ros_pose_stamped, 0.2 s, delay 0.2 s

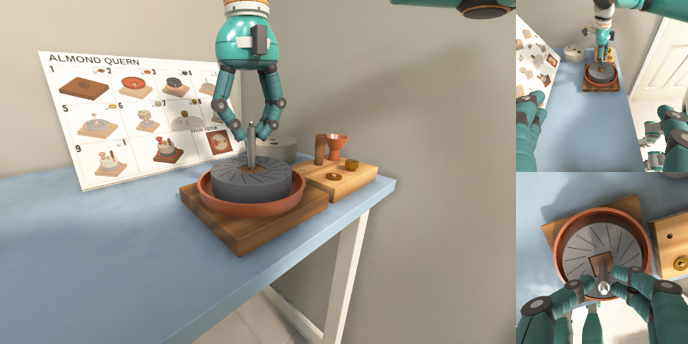R 488 -216 936, -1 -1 -100, -10 -100 1, 18, tips 0 -18 146, 12 18 147, -12 17 147. L 455 143 1131, 7 -83 -56, -100 -8 0, 126, tips 0 75 145, 12 -74 147, -12 -74 147. Base. Head -31 22. Camera 183 -48 1004, 80 -48 -37, -51 -86 0
right_pose: {position: {x: 0.4881, y: -0.2159, z: 0.9359}, orientation: {x: 0.999, y: -0.049, z: -0.002, w: 0.007}}
right_gripper: {position: 0.0182}
right_thumb: {thumb_x: 0.0000, thumb_y: -0.0176, thumb_z: 0.1458}
right_index: {index_x: 0.0115, index_y: 0.0179, index_z: 0.1466}
right_middle: {middle_x: -0.0115, middle_y: 0.0174, middle_z: 0.1469}
left_pose: {position: {x: 0.4545, y: 0.1428, z: 1.1314}, orientation: {x: 0.649, y: -0.599, z: 0.346, w: 0.318}}
left_gripper: {position: 0.1261}
left_thumb: {thumb_x: 0.0000, thumb_y: 0.0751, thumb_z: 0.1454}
left_index: {index_x: 0.0115, index_y: -0.0741, index_z: 0.1465}
left_middle: {middle_x: -0.0115, middle_y: -0.0741, middle_z: 0.1465}
base: {forward: 0.0000, left: 0.0000, turn_left: 0.000}
head: {pan: -0.540, tilt: 0.382}

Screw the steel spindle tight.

right_pose: {position: {x: 0.4859, y: -0.2180, z: 0.9359}, orientation: {x: 0.931, y: 0.366, z: 0.003, w: -0.001}}
right_gripper: {position: 0.0181}
right_thumb: {thumb_x: 0.0000, thumb_y: -0.0175, thumb_z: 0.1458}
right_index: {index_x: 0.0115, index_y: 0.0179, index_z: 0.1463}
right_middle: {middle_x: -0.0115, middle_y: 0.0167, middle_z: 0.1470}
left_pose: {position: {x: 0.4544, y: 0.1426, z: 1.1313}, orientation: {x: 0.649, y: -0.599, z: 0.346, w: 0.318}}
base: {forward: -0.0001, left: -0.0002, turn_left: 0.000}
